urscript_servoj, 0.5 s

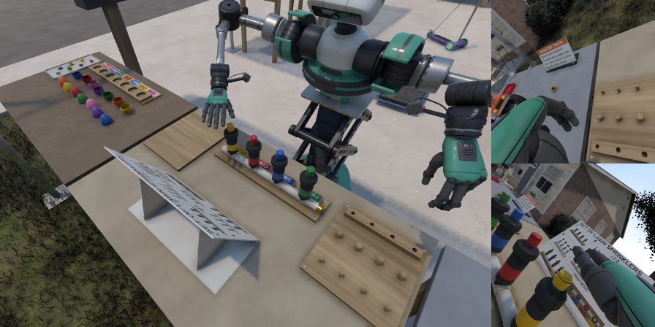R joints 147 74 -147 122 -94 7 -174, 538 -176 135, 37 31 -88, 65 58 48, 30, tips 56 104 74, 27 143 97, 5 153 102, -18 145 98, -40 123 85. L joints 102 95 -69 119 68 -88 57, 459 455 218, 0 0 -100, -81 -58 0, 51, tips 15 -14 124, 24 -79 125, 7 -79 126, -10 -40 66, -21 -39 59. Torso joints 180. Base. Camera 991 375 699, -48 -48 -73, -67 74 -3
servoj([2.5717, 1.2887, -2.5714, 2.1349, -1.6397, 0.1233, -3.0302]) # right
rq_move(176) # right
set_thumb([0.056, 0.104, 0.074]) # right
set_index([0.027, 0.143, 0.097]) # right
set_middle([0.005, 0.153, 0.102]) # right
set_ring([-0.018, 0.145, 0.098]) # right
set_little([-0.040, 0.123, 0.085]) # right
servoj([1.7738, 1.6559, -1.2124, 2.0738, 1.1950, -1.5369, 0.9901]) # left
rq_move(121) # left
set_thumb([0.015, -0.014, 0.124]) # left
set_index([0.024, -0.079, 0.125]) # left
set_middle([0.007, -0.079, 0.126]) # left
set_ring([-0.010, -0.040, 0.066]) # left
set_little([-0.021, -0.039, 0.059]) # left
set_torso([0.180])
set_base([0.000, 0.000, 0.0000])

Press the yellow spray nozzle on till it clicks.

halt
